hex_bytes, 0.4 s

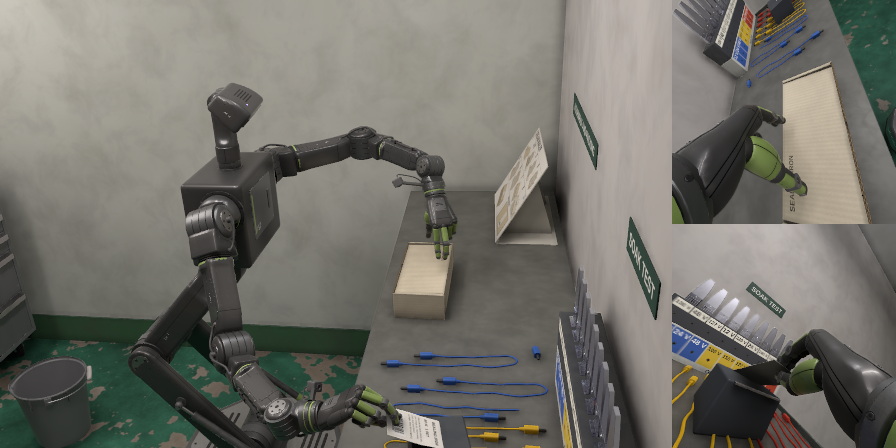R 44 871 1053, 89 37 -27, 35 -93 -13, 0, tips 15 41 123, 24 50 125, 6 51 125, -10 40 59, -21 40 53. L 219 861 1780, -3 99 10, -19 -11 98, 96, tips 15 12 123, 24 -102 126, 6 -107 125, -10 -40 66, -22 -39 59. Base. Camera 992, -3 40 92, 100 7 0

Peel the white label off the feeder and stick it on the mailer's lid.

7DAA3769D800800800FFF8008008008008008008008008008008008007FB80D7EF7FB7FE803800800800000800800800800800800800800800800800800800800800800800800
